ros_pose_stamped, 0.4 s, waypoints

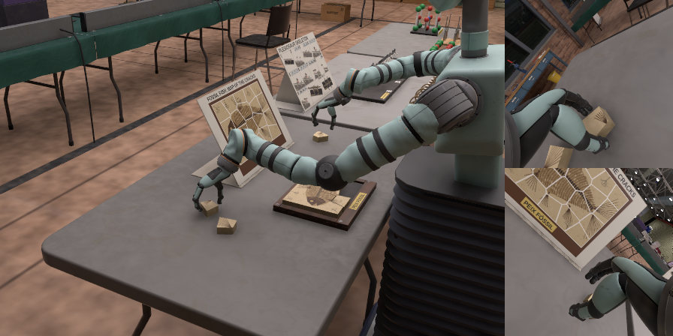R 521 -229 101, 0 0 -100, 100 -9 0, 50, tips 13 8 105, 18 71 106, 4 71 106. L 647 344 26, 1 0 -100, -51 -86 -1, 52, tips 13 -7 105, 18 -71 105, 3 -72 105. Base. Camera -55 1443 771, 41 -80 -44, -88 -47 2
right_pose: {position: {x: 0.5207, y: -0.2290, z: 0.1008}, orientation: {x: -0.737, y: -0.676, z: -0.001, w: 0.001}}
right_gripper: {position: 0.0497}
right_thumb: {thumb_x: 0.0128, thumb_y: 0.0082, thumb_z: 0.1047}
right_index: {index_x: 0.0176, index_y: 0.0706, index_z: 0.1056}
right_middle: {middle_x: 0.0039, middle_y: 0.0705, middle_z: 0.1056}
left_pose: {position: {x: 0.6469, y: 0.3437, z: 0.0256}, orientation: {x: -0.964, y: 0.266, z: -0.004, w: 0.002}}
left_gripper: {position: 0.0521}
left_thumb: {thumb_x: 0.0130, thumb_y: -0.0066, thumb_z: 0.1047}
left_index: {index_x: 0.0177, index_y: -0.0711, index_z: 0.1054}
left_middle: {middle_x: 0.0034, middle_y: -0.0715, middle_z: 0.1055}
base: {forward: 0.0000, left: 0.0000, turn_left: 0.000}

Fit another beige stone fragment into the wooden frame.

right_pose: {position: {x: 0.5206, y: -0.2290, z: 0.1010}, orientation: {x: -0.737, y: -0.676, z: -0.001, w: 0.001}}
right_gripper: {position: 0.0498}
right_thumb: {thumb_x: 0.0130, thumb_y: 0.0087, thumb_z: 0.1047}
right_index: {index_x: 0.0175, index_y: 0.0711, index_z: 0.1055}
right_middle: {middle_x: 0.0039, middle_y: 0.0711, middle_z: 0.1052}
left_pose: {position: {x: 0.6469, y: 0.3437, z: 0.0236}, orientation: {x: -0.964, y: 0.266, z: 0.000, w: -0.002}}
left_gripper: {position: 0.0193}
left_thumb: {thumb_x: 0.0136, thumb_y: -0.0259, thumb_z: 0.1025}
left_index: {index_x: 0.0177, index_y: -0.0541, index_z: 0.1036}
left_middle: {middle_x: 0.0033, middle_y: -0.0585, middle_z: 0.1040}
base: {forward: 0.0000, left: -0.0005, turn_left: 0.000}
